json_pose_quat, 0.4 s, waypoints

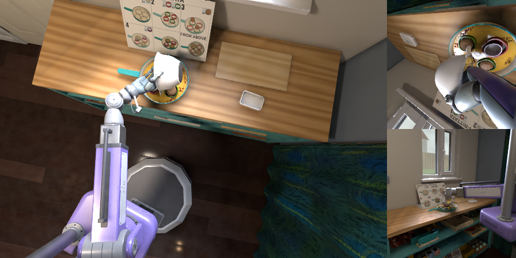R 710 175 213, 87 -36 34, 33 -10 -94, 0, tips 16 41 121, 21 55 121, 4 51 122, -12 50 118, -27 50 106. Base. Camera 501 -97 1105, 7 4 -100, 47 -88 0
{"arm": {"position": [0.710, 0.175, 0.213], "rotation": [0.466, -0.313, 0.481, -0.673], "gripper": 0.000, "thumb": [0.016, 0.041, 0.121], "index": [0.021, 0.055, 0.121], "middle": [0.004, 0.051, 0.122], "ring": [-0.012, 0.050, 0.118], "little": [-0.027, 0.050, 0.106]}, "base": [0.000, 0.000, 0.000]}

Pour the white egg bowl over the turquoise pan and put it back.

{"arm": {"position": [0.734, 0.126, 0.212], "rotation": [0.466, -0.275, 0.630, -0.557], "gripper": 0.001, "thumb": [0.018, 0.073, 0.101], "index": [0.020, 0.042, 0.116], "middle": [0.005, 0.035, 0.112], "little": [-0.028, 0.050, 0.106]}}
